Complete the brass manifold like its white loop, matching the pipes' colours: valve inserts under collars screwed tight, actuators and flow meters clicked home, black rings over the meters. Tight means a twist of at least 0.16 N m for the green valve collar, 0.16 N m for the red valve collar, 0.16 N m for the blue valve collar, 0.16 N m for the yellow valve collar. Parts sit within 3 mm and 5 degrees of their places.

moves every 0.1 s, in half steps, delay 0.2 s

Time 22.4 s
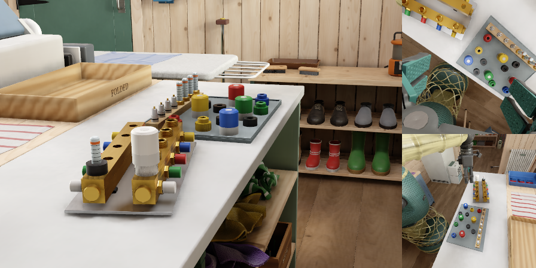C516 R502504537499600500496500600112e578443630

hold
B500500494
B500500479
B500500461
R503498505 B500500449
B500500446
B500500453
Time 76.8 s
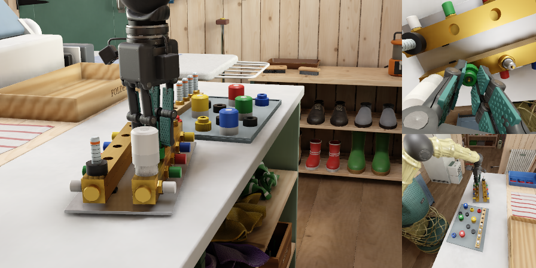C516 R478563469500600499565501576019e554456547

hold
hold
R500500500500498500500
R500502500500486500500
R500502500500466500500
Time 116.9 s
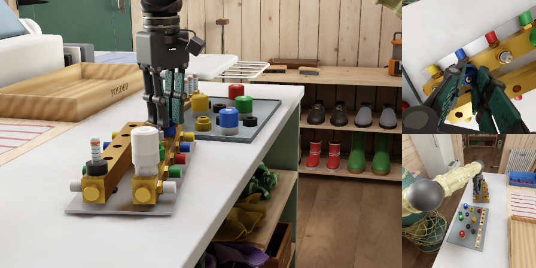C516 R481563501500600499416499445019e540478602

R498500501502606499500e522456468
R498500501502606499500
R498500501502606499500e523454461
R498500501502606499500
R498500501502606499500
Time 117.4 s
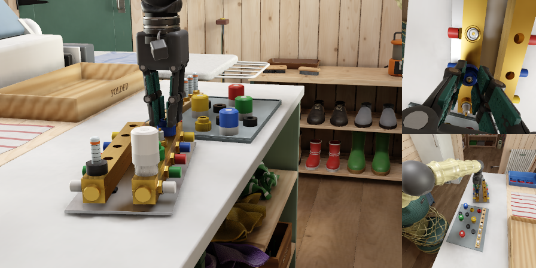C516 R481563501500600499408500540019e546466594

R498500501502606499500e529456448
R498500501502606499500
R498500501502606499500e531460443
R498500501504604499500
R498500501504604499500
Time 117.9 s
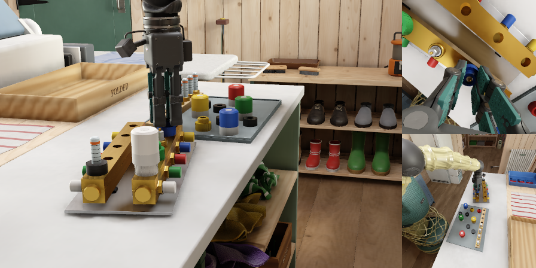C516 R481563501500600499483501599019e554453582

R498500501502602499500e534466433
R498500501502584499500
R496500501502560499500
R496498501502532499500
hold
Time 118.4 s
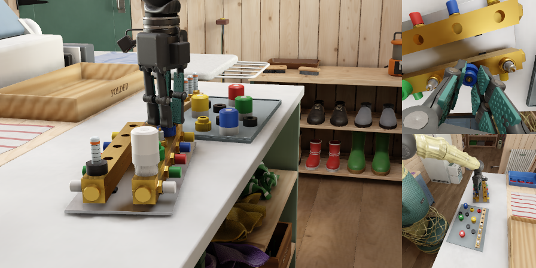C516 R481563501500600499564501577019e562445566

hold
R496498501503500501510
R496498501503500501508
hold
hold
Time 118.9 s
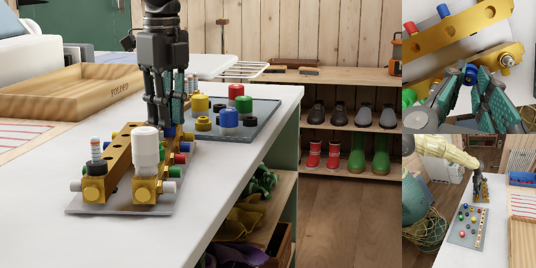C516 R481563501500600500571501570023e564443563

R502502499500496500500
R502502499500484500500
R500502500500464500500e485512527
R500500500500434500500
R502500499500406500500e467530564
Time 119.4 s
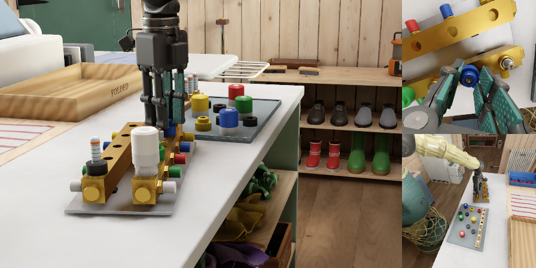C516 R481563501500600500565500576028e563444563

R502500499500394500500
R501500502500392500500
R500500500498392501500e464544563
R502500499498392501500
R500500500500392500500e467548554
